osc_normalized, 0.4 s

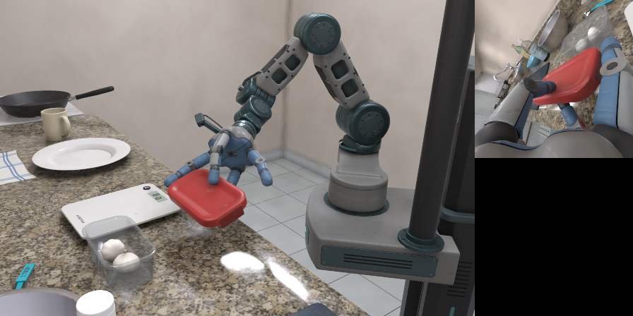R 351 253 113, 12 96 -26, -21 -23 -95, 0, tips 0 -7 157, 103 0 153, 0 10 157, -104 0 152. Camera 161 985 452, 18 -92 -36, -98 -20 0

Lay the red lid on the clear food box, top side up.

[0.378, 0.358, 0.024, -0.025, 0.023, -0.003, 1.00, 0.000, 0.008, -0.008, -0.015, 0.000, 0.008, 0.000, -0.014, -0.007, 0.017, 0.000, 0.011]
